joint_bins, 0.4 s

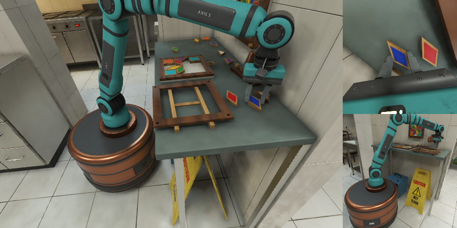R joints 35 20 82 0 78 -102, 717 -456 882, 0 0 -100, -92 40 0, 39. Camera 396 -921 1232, 4 78 -63, 99 -10 -6

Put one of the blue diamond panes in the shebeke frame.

127 123 123 128 138 125 68
